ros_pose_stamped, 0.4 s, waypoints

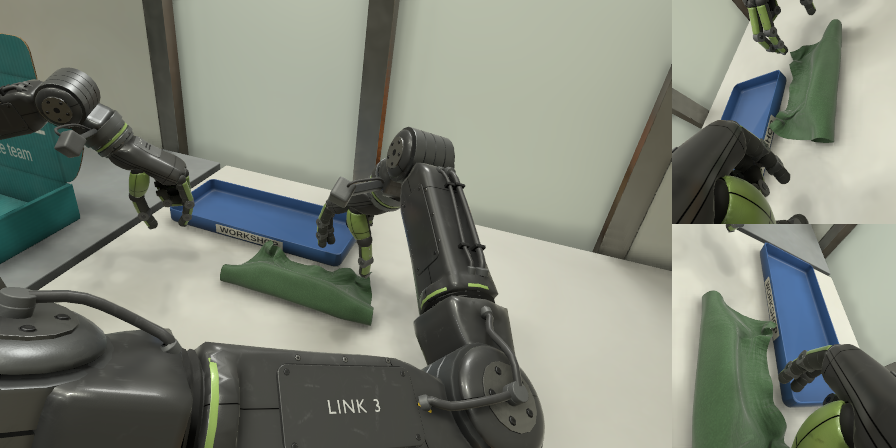R 534 -191 85, 1 0 -100, 45 89 0, 79, tips 15 0 125, 24 94 126, 6 94 125, -10 40 66, -21 39 59. L 454 88 95, 1 -1 -100, -63 78 -1, 18, tips 15 -24 124, 15 -70 125, 7 -44 74, -10 -40 66, -21 -39 60. Base. Camera -17 -419 499, 78 35 -52, 44 -89 6
right_pose: {position: {x: 0.5336, y: -0.1912, z: 0.0848}, orientation: {x: 0.233, y: 0.972, z: 0.001, w: 0.004}}
right_gripper: {position: 0.0789}
right_thumb: {thumb_x: 0.0150, thumb_y: 0.0003, thumb_z: 0.1248}
right_index: {index_x: 0.0239, index_y: 0.0941, index_z: 0.1256}
right_middle: {middle_x: 0.0065, middle_y: 0.0943, middle_z: 0.1253}
right_ring: {ring_x: -0.0097, ring_y: 0.0405, ring_z: 0.0659}
right_little: {little_x: -0.0211, little_y: 0.0393, little_z: 0.0592}
left_pose: {position: {x: 0.4540, y: 0.0875, z: 0.0946}, orientation: {x: -0.335, y: 0.942, z: -0.005, w: 0.005}}
left_gripper: {position: 0.0177}
left_thumb: {thumb_x: 0.0149, thumb_y: -0.0240, thumb_z: 0.1242}
left_index: {index_x: 0.0151, index_y: -0.0698, index_z: 0.1251}
left_middle: {middle_x: 0.0066, middle_y: -0.0437, middle_z: 0.0736}
left_ring: {ring_x: -0.0097, ring_y: -0.0399, ring_z: 0.0660}
left_little: {little_x: -0.0210, little_y: -0.0387, little_z: 0.0596}
base: {forward: 0.0000, left: 0.0000, turn_left: 0.000}

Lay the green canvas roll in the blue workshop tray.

right_pose: {position: {x: 0.5135, y: -0.1607, z: 0.0806}, orientation: {x: 0.451, y: 0.893, z: 0.006, w: 0.001}}
right_gripper: {position: 0.0782}
right_thumb: {thumb_x: 0.0150, thumb_y: 0.0010, thumb_z: 0.1247}
right_index: {index_x: 0.0238, index_y: 0.0936, index_z: 0.1253}
right_middle: {middle_x: 0.0062, middle_y: 0.0928, middle_z: 0.1253}
right_ring: {ring_x: -0.0097, ring_y: 0.0395, ring_z: 0.0662}
right_little: {little_x: -0.0217, little_y: 0.0390, little_z: 0.0593}
left_pose: {position: {x: 0.4289, y: 0.1175, z: 0.0957}, orientation: {x: -0.403, y: 0.915, z: -0.001, w: 0.003}}
left_gripper: {position: 0.0178}
left_thumb: {thumb_x: 0.0150, thumb_y: -0.0237, thumb_z: 0.1243}
left_index: {index_x: 0.0150, index_y: -0.0695, index_z: 0.1251}
left_middle: {middle_x: 0.0065, middle_y: -0.0438, middle_z: 0.0738}
left_ring: {ring_x: -0.0097, ring_y: -0.0399, ring_z: 0.0659}
left_little: {little_x: -0.0212, little_y: -0.0392, little_z: 0.0593}
base: {forward: 0.0000, left: -0.0001, turn_left: 0.000}
